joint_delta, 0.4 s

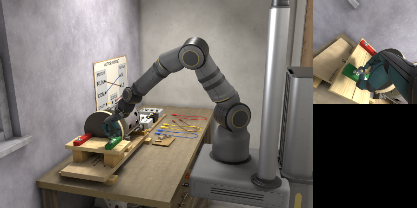R joints -36 27 -42 111 39 15 -23, 546 -10 162, 0 -1 -100, 99 -17 0, 9, tips 14 23 91, 15 53 91, 6 37 57. Torso joints 577. Base. Camera -3 1042 612, 30 -92 -26, -95 -31 -2

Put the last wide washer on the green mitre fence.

R508510509493506502500491t501503498i500497498m500500500 B500500500
